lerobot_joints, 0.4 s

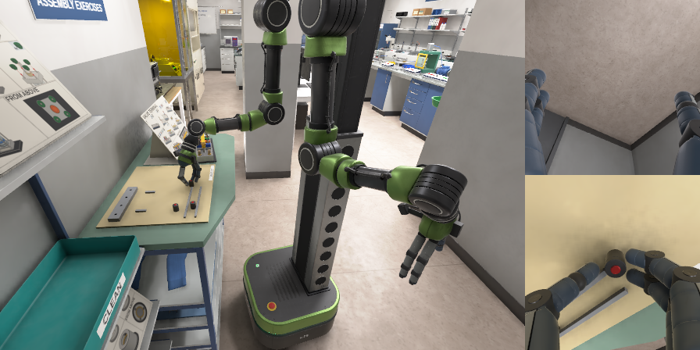R joints -2 -8 96 29 -59 132, 462 -158 40, 0 1 -100, -74 -67 0, 27, tips 0 -22 145, 12 22 147, -12 21 147. L joints 100 0 110 -44 -108 -94, -59 577 169, -4 6 -100, -95 -33 2, 126, tips 0 75 145, 12 -74 147, -12 -74 147. Torso joints 793. Base. Camera 447 871 649, -26 -82 -51, -96 29 2
{"right_j1.pos": -2.4, "right_j2.pos": -7.6, "right_j3.pos": 96.4, "right_j4.pos": 29.0, "right_j5.pos": -59.2, "right_j6.pos": 131.7, "right_grip.pos": 21, "right_thumb_x.pos": 0.0, "right_thumb_y.pos": -22.2, "right_thumb_z.pos": 145.2, "right_index_x.pos": 11.5, "right_index_y.pos": 21.6, "right_index_z.pos": 146.8, "right_middle_x.pos": -11.5, "right_middle_y.pos": 21.4, "right_middle_z.pos": 146.6, "left_j1.pos": 99.9, "left_j2.pos": -0.3, "left_j3.pos": 110.2, "left_j4.pos": -43.8, "left_j5.pos": -107.6, "left_j6.pos": -94.2, "left_grip.pos": 100, "left_thumb_x.pos": 0.0, "left_thumb_y.pos": 75.2, "left_thumb_z.pos": 145.4, "left_index_x.pos": 11.5, "left_index_y.pos": -74.1, "left_index_z.pos": 146.5, "left_middle_x.pos": -11.5, "left_middle_y.pos": -74.1, "left_middle_z.pos": 146.5, "t1.pos": 793.3, "forward.pos": 0.0, "left.pos": 0.0, "turn_left.pos": 0.0}

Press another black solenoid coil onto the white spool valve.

{"right_j1.pos": -2.4, "right_j2.pos": -7.7, "right_j3.pos": 96.3, "right_j4.pos": 29.0, "right_j5.pos": -59.1, "right_j6.pos": 131.6, "right_grip.pos": 13, "right_thumb_x.pos": 0.0, "right_thumb_y.pos": -18.2, "right_thumb_z.pos": 145.2, "right_index_x.pos": 11.5, "right_index_y.pos": 15.7, "right_index_z.pos": 146.9, "right_middle_x.pos": -11.5, "right_middle_y.pos": 16.4, "right_middle_z.pos": 146.6, "left_j1.pos": 99.9, "left_j2.pos": -0.3, "left_j3.pos": 110.2, "left_j4.pos": -43.8, "left_j5.pos": -107.6, "left_j6.pos": -94.2, "left_grip.pos": 100, "left_thumb_x.pos": 0.0, "left_thumb_y.pos": 75.2, "left_thumb_z.pos": 145.4, "left_index_x.pos": 11.5, "left_index_y.pos": -74.1, "left_index_z.pos": 146.5, "left_middle_x.pos": -11.5, "left_middle_y.pos": -74.1, "left_middle_z.pos": 146.5, "t1.pos": 793.3, "forward.pos": 0.0, "left.pos": 0.0, "turn_left.pos": 0.0}
